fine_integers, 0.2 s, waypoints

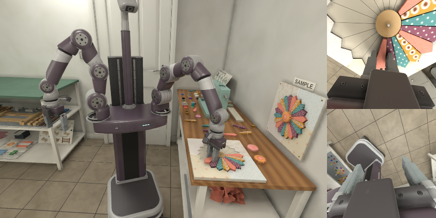R 93 -393 128, 0 0 -100, -56 -83 0, 94. L 428 346 38, 0 0 -100, 96 30 0, 24. Base. Camera 1017 -108 576, -88 29 -38, 30 95 3
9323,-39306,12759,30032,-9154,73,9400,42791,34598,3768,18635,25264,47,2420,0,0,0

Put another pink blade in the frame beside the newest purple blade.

9333,-39319,12751,30030,-9153,92,9400,42707,34841,3747,18630,25277,53,1828,-21,9,0
